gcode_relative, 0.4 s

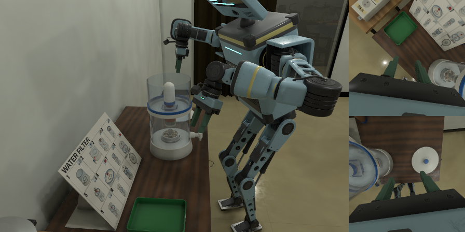R 373 -208 367, 17 -5 -98, -20 -98 1, 68. L 454 353 313, 40 9 -91, 23 -97 0, 44. Base. Camera 720 1090 761, -21 -86 -46, -97 25 -3

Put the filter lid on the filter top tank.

T1 G91 G1 X7.3 Y-39.5 Z-84.9 A-0.7 B-3.7 C-1.7 S65.3
